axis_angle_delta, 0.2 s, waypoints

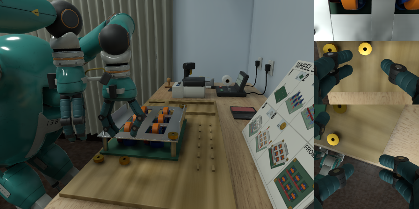R 406 -269 899, -1 -1 -100, 39 -92 0, 34, tips 0 -26 146, 12 25 146, -12 25 147. L 474 -177 860, 0 0 -100, 100 -5 0, 38, tips 0 28 145, 12 -27 146, -12 -27 146. Base. Camera 680 -649 1083, -22 93 -29, 98 22 -4

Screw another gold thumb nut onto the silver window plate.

right position: 0.0 0.0 0.0; gripper: 3.4; thumb: 0.0 -0.1 0.0; index: 0.0 0.0 0.1; middle: 0.0 0.0 0.0
left position: -0.2 -0.6 -3.3; rotation: 0.00 0.00 1.00 4.5; gripper: 3.8; thumb: 0.0 0.0 0.1; index: 0.0 0.0 0.1; middle: 0.0 0.0 0.0
base: 0.0 0.0 0.0
